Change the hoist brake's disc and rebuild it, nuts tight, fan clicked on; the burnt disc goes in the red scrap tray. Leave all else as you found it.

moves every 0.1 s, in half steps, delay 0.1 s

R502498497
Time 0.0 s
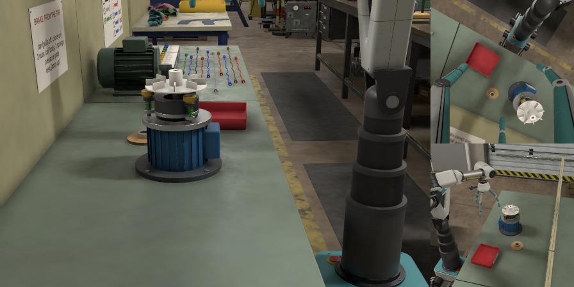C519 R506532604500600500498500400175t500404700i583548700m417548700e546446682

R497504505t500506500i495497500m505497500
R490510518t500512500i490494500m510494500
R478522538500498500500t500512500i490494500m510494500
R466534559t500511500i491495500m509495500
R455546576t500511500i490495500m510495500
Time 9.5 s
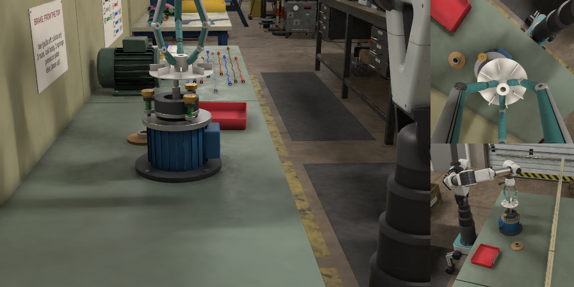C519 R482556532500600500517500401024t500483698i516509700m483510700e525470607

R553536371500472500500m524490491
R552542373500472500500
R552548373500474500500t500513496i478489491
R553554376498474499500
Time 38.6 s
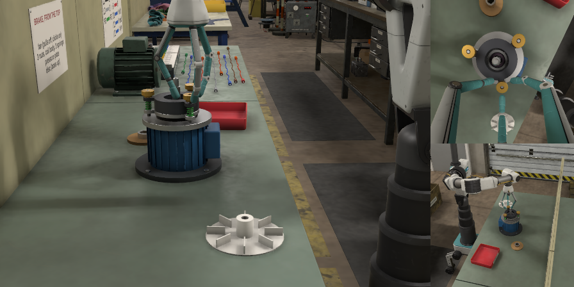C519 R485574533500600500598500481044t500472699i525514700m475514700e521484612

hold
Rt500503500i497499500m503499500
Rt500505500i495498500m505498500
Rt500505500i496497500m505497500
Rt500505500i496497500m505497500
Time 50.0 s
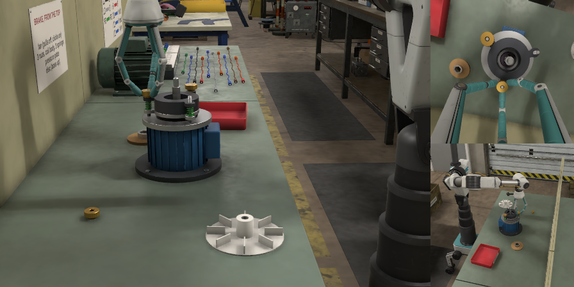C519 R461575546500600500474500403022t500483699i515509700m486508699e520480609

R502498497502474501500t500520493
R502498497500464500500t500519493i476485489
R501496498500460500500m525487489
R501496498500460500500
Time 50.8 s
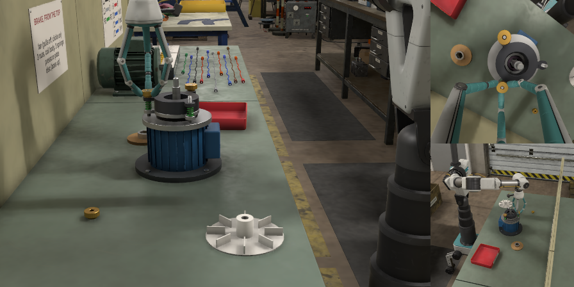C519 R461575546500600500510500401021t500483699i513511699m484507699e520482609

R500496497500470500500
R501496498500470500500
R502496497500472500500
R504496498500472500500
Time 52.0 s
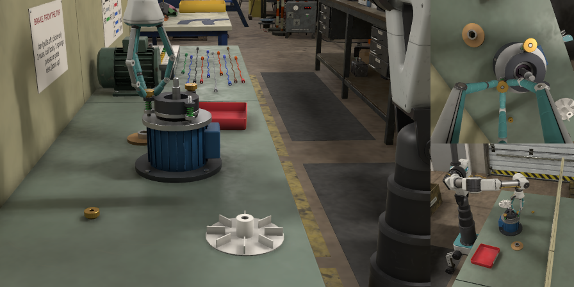C519 R461575546500600500555500417021t500483699i515509700m486509699e520484610

hold
Rm524485489
hold
R502496497502472501500t500516495i477486490m522487491
R502496497502426501500t500515495i479487490m521488491
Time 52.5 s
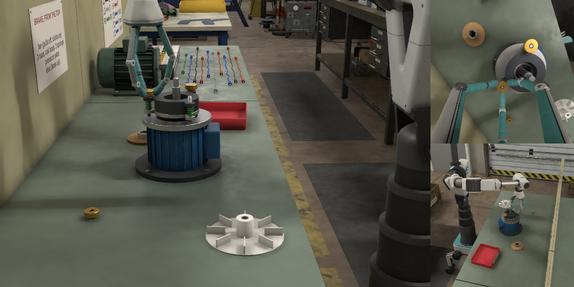C519 R461575546500600500558500419021t500483699i515509700m486509699e520484610

R502496497500380500500i480487491m520488492
R501496498500354500500t500514496m519489492e501522513
R503496500500342500500i481488492
R503496500500338500500t500513496m518489492
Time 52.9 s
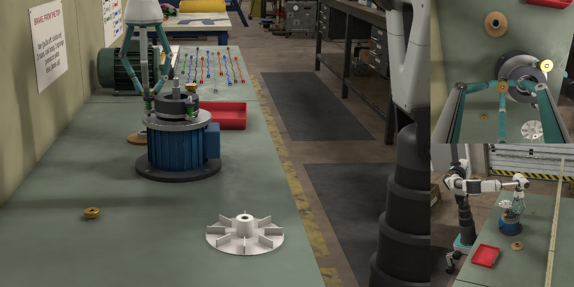C519 R461575546500600500597500476021t500483699i515509699m485509699e519487611

R501496498500338500500i482488492e499522509
R501496498500338500500
R501496498500338500500
R501496498500336500500e500516507
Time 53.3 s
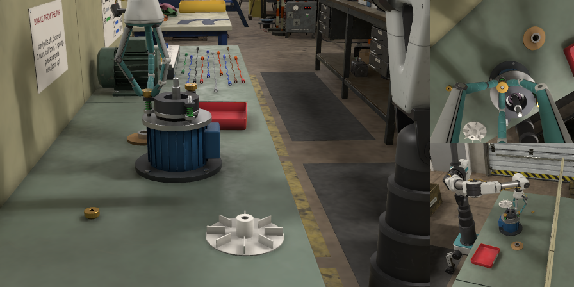C519 R461575546500600500579500561022t500483699i515509699m485508699e519490612

R501496498500336500500i483488493m519491493
R501496498500336500500
R501496498500338500500
R501496498500338500500e500518507
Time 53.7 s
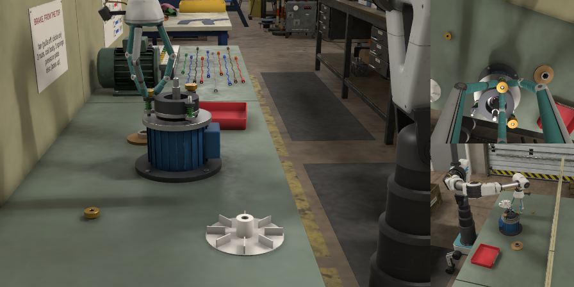C519 R461575546500600500501500600022t500483699i515509699m485508699e518493613

R501496498500338500500
R501496498500336500500
R501496498500336500500e499516504
R501496498500336500500
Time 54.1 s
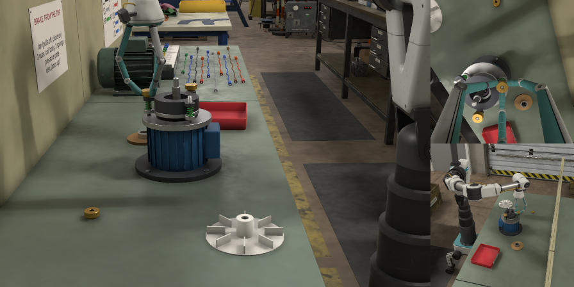C519 R461575546500600500423500563022t500483699i515509699m485508699e518496614

R501496498500338500500
R501496498500338500500e499516504
R501496498500364500500
R502496497500412500500
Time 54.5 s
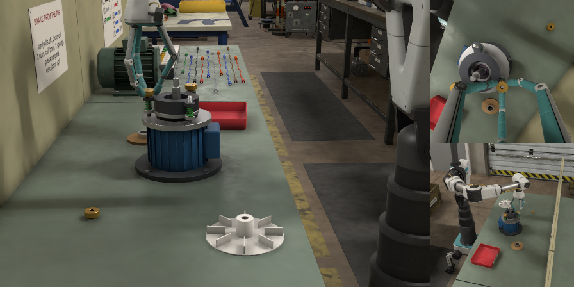C519 R461575546500600500402500482022t500483699i515509699m485508699e518498614

R502496497500456500500
hold
hold
hold
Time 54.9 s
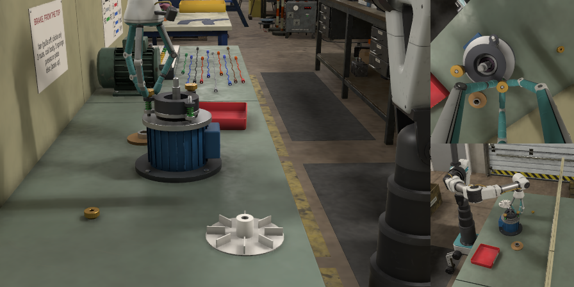C519 R461574546500600500407500464022t500483699i515509699m485508699e518498614

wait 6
Rt500506498i491494497m509495497
R502496497500508500500t500499500i500500501m500500501
R502496497500550500500i501500500m499501500
R502496497500598500500t500499500i501501500m499501500e503488500
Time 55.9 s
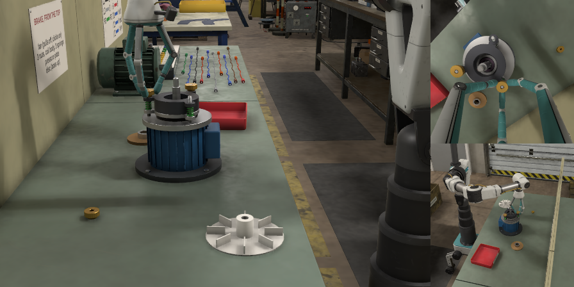C519 R461574546500600500405500470025t500481699i517509700m484509700e518498614

R502496497502636501500t500499500i501501499m499501499
R502496497502652501500t500498500i502502500m498500500
R502498497502660501500t500491500i507504500m492504500
R503498500499662502500t500492500i507504500e503490500
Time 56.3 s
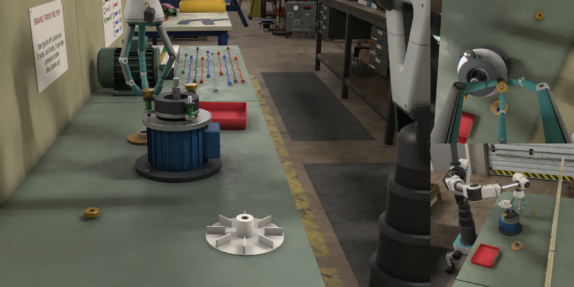C519 R461574546500600500411500545033t500477699i520511700m480511700e518496613

R503498500499662502500t500495500
R503498500499662502500
R501496498500662500500e504486501
R501498498500664500500
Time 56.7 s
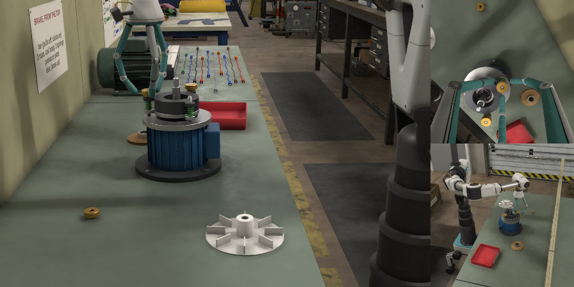C519 R461574546500600500480500598044t500472699i524514700m475514700e518494613

R502496497500664500500
R502498497500664500500e504484498
R502498497500662500500
R504498498500662500500m498499500
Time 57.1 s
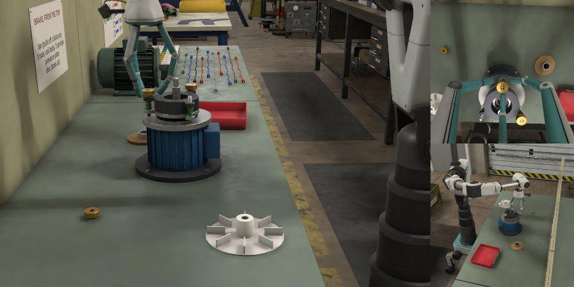C519 R461574546500600500564500577044t500472699i525514700m476514700e519491613

R502496497502662501500
R504496498502664501500e503480495
R501498498500664500500
R501498498500664500500
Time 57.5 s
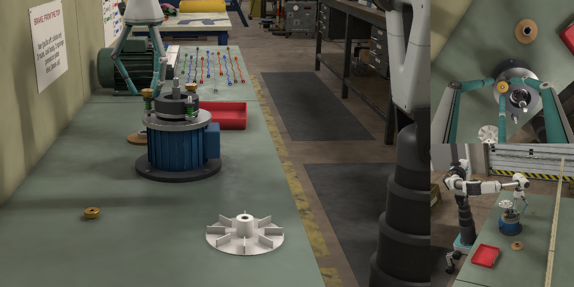C519 R461574546500600500600500498044t500472699i525514700m475514700e519487612

R501498498500662500500e503482495
R501498498500662500500
R502496497500662500500
R504496498500662500500e504476491
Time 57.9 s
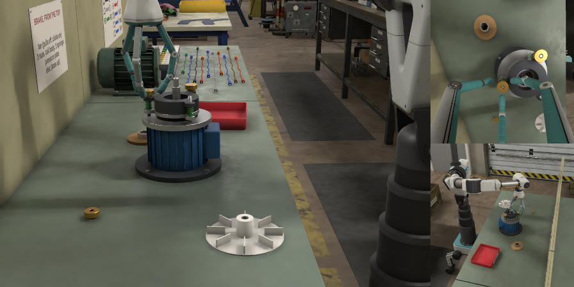C519 R461574546500600500561500420044t500472699i524514700m475514700e520484611

R503498500502664501500
R504498498502656501500
R502496497500614500500
R502498497500564500500
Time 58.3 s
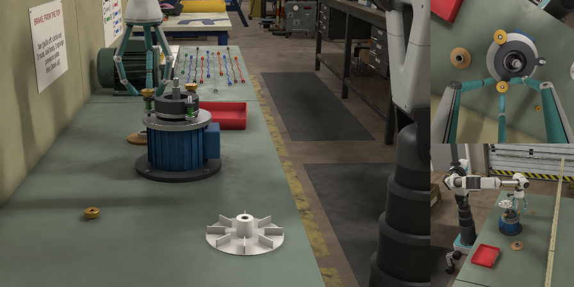C519 R461574546500600500482500402044t500472699i524514699m475514700e520480609

R501498498
hold
hold
hold
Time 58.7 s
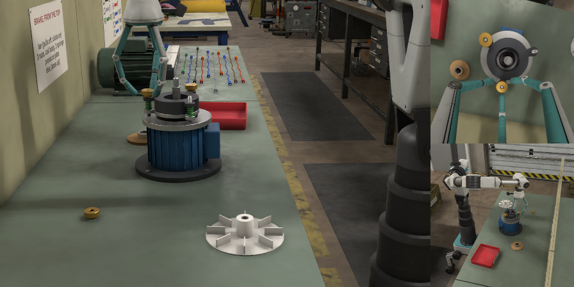C519 R461574546500600500471500404044t500472699i524514699m475514700e520480608

Rt500505500i496498500m505498500
hold
Rt500505500i496498500m505497500
Rt500505500i496498500m504497500
Rt500505500i496498500m504497500
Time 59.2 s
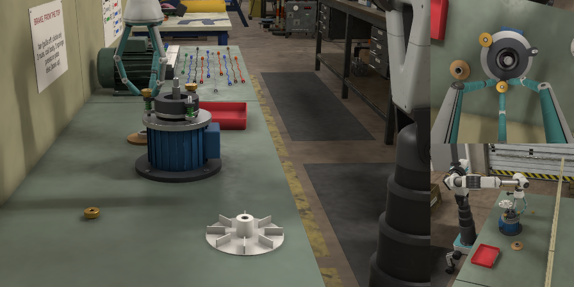C519 R461574546500600500471500404031t500478699i519511699m481511700e520480608

R502496497500492500500t500505500i496497500m505497500
R502496497500450500500t500500501i496497500m505498500
R502496497500402500500t500499500i496497500m501500500e499516509
R501498498500364500500t500504499i497498499m505498499
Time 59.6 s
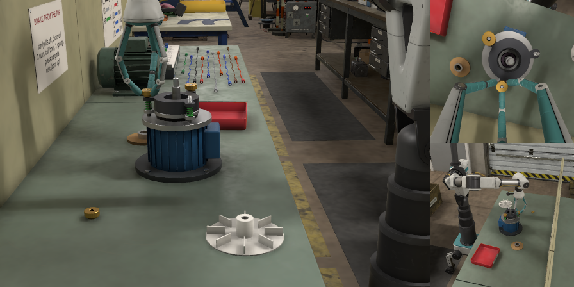C519 R461574546500600500492500400025t500480700i516509700m484509700e520481609

R503498500500348500500t500511496i491495496m510495496
R503498500500340500500t500513496i488492495m514492495
R501498498500338500500t500513496i486490494m515491494e496528512
R502496497500338500500t500513496i484488493m516490493
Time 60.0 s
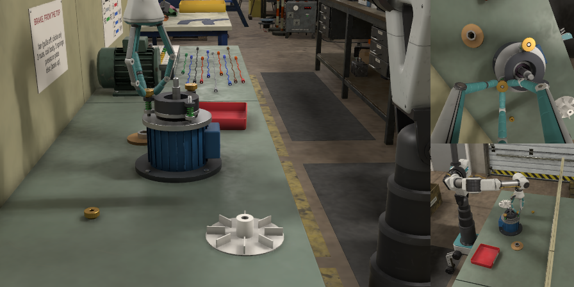C519 R461574546500600500570500428022t500482699i515510699m486508700e520485611

R501496498500338500500t500514496m517489493
R501496498500338500500e499520509
R501496498502336501500
R501496498502336501500i484488493
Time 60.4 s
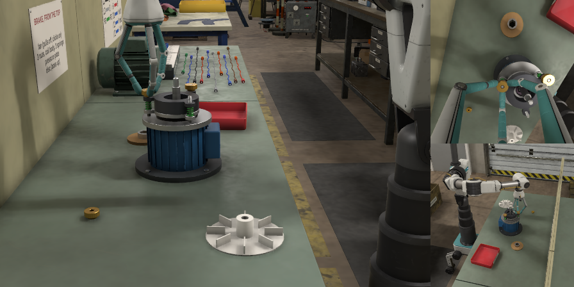C519 R461574546500600500600500510022t500483699i515510699m486509699e519488612

R501496498500336500500
R501496498500338500500e500522510
R501496498500338500500
R501496498500338500500e500518507
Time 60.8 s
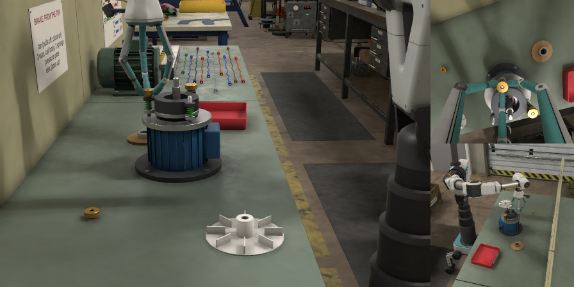C519 R461574546500600500554500584022t500483699i515510699m485508699e519491613

R501496498500336500500t500513496i485487494
R500496497500336500500e498516503
R500496497500336500500
R501496496500338500500
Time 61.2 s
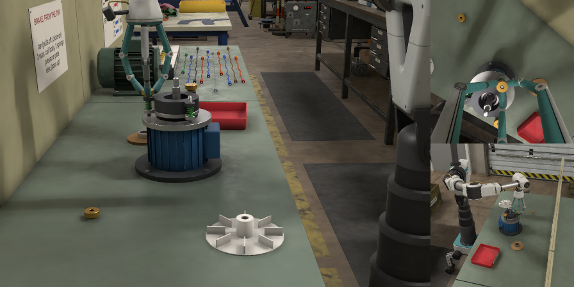C519 R461574546500600500468500595022t500482699i514509699m485508699e518494613

R501496496500338500500e499514504
R502496497500338500500i486487494m518491493
R502496497500336500500
R502496497500336500500e501512506
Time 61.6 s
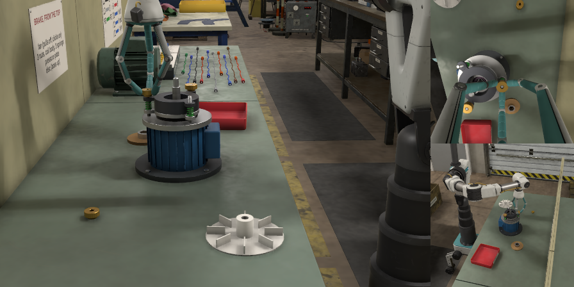C519 R461574546500600500406500534022t500482699i515509699m486508699e518496614

R502496497500344500500
R502496497500386500500
hold
Rt500511496i488488494m514491494
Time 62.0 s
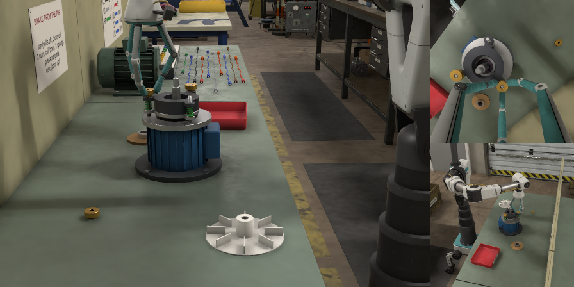C519 R461574546500600500406500467022t500482699i515509699m486508699e518497614

Rt500509498i490490496m511492496
hold
Rt500510497m511493496
Rt500505498i495495498m506497498
R502496497500498500500t500500499i499500500m501500500
R502496497500526500500t500499500i501500500m499500500
R502498497500574500500t500499500i502500500m499501500
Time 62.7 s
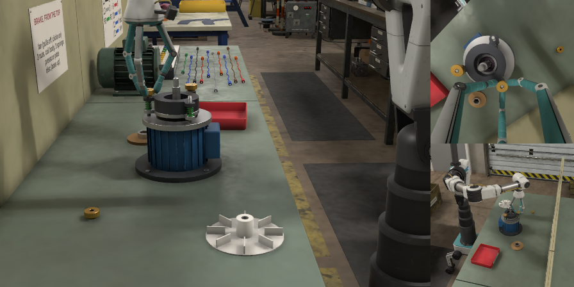C519 R461574546500600500407500463025t500480699i516509700m485509700e518498614

R502498497500620500500t500498500i502501500m499501500e501492498
R502498497500646500500t500497500i502502500m498501500
R502498497500656500500t500492500i507504500m491504499
R504498498500660500500t500494500i506504500m491504499
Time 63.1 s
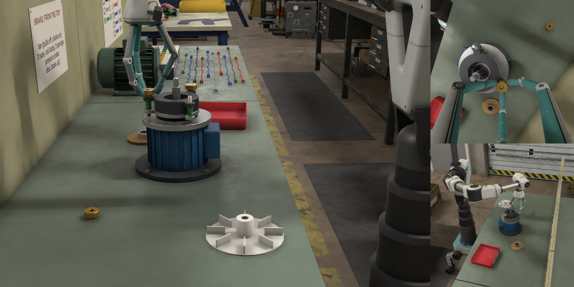C519 R461574546500600500403500524031t500477699i519511700m482511700e518496614

R503498500500662500500m494503500e503488500
R503498500500664500500m499501500
R501496498502664501500
R502498497502664501500e502484497
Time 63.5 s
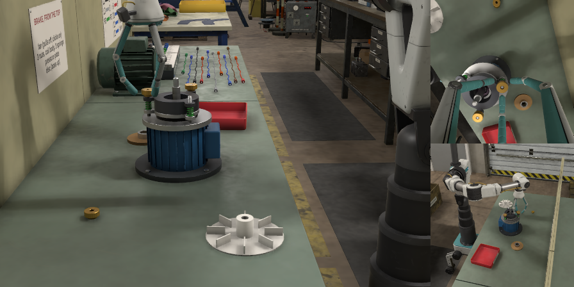C519 R461574546500600500458500591044t500472699i524514700m475514699e518494613

R501498498500662500500
R502498497499662502500
R504496498499662502500e504484498
R504498498500664500500
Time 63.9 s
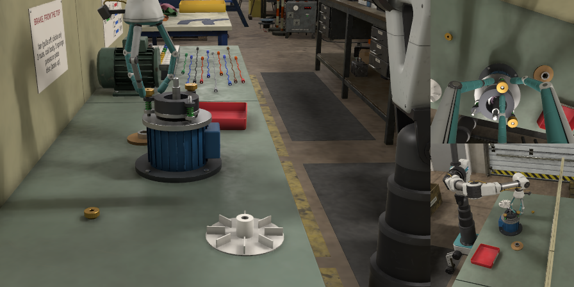C519 R461574546500600500545500589043t500472699i524514700m477515699e519491613

R504498498500664500500
R502496497500664500500e502482494
R501498498500662500500
R501496498500662500500
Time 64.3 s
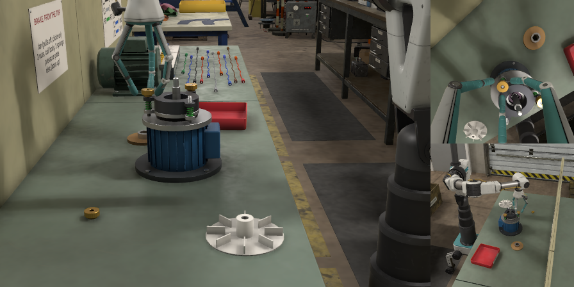C519 R461574546500600500598500520043t500472699i524514700m476514699e519488612

R501498498500662500500
R501498498500664500500e505478493
R501498498500664500500
R504496498500664500500
